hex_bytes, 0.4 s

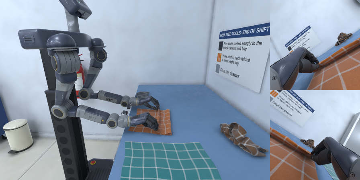R 99 429 691, 79 60 -9, 59 -80 -10, 0, tips 15 37 125, 21 51 126, 4 48 125, -13 47 121, -28 49 109. L 141 428 927, 78 61 -16, -60 80 10, 0, tips 16 -41 125, 22 -55 127, 4 -52 125, -13 -47 121, -27 -49 110. Base. Camera 1282, -1 30 95, 100 4 0

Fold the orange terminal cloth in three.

8017C67FE7E5804801FFF80080080080080080080080080080080080080080080080A83380182C801802FFE800800800800800800800800800800800800800800800800800800
